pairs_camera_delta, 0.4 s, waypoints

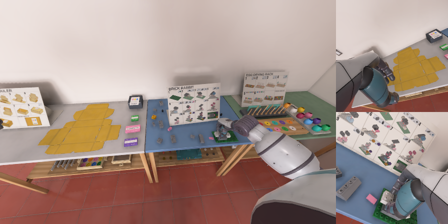R 360 146 806, 0 72 70, -4 -70 72, 13, tips 22 36 153, 23 81 154, 9 56 78. L -613 69 390, 0 72 69, 32 66 -68, 36, tips 21 -30 154, 30 -86 154, 5 -87 154. Base. Camera 712, 0 -73 -69

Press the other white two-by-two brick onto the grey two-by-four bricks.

R: position x=+1 y=+1 z=+1 rotation rx=-0.2 ry=+0.0 rz=+0.0 grip=+2 thumb thumb_x=+0 thumb_y=-1 thumb_z=+0 index index_x=+0 index_y=+1 index_z=+0 middle middle_x=+0 middle_y=+0 middle_z=+0 | L: position x=+0 y=-1 z=+0 thumb thumb_x=+0 thumb_y=+0 thumb_z=+0 index index_x=+0 index_y=-1 index_z=+0 | base forward=+0 left=+0 turn_left=+0.0
